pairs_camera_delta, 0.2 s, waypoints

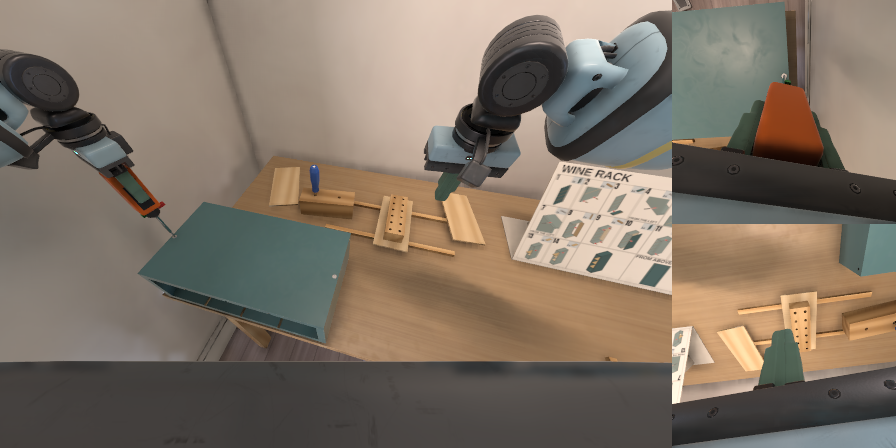R 196 -58 414, 3 51 86, -99 -13 11, 0. L -430 -69 478, 1 65 76, -84 -41 35, 42. Base. Head 0 50. Camera 617, 0 -64 -77

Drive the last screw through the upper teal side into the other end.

R: position x=+1 y=+1 z=-2 rotation rx=+0.1 ry=+0.0 rz=+0.0 | L: position x=+1 y=-27 z=-35 rotation rx=+0.5 ry=+0.0 rz=+1.1 grip=-10 | base forward=+0 left=+0 turn_left=+0.0
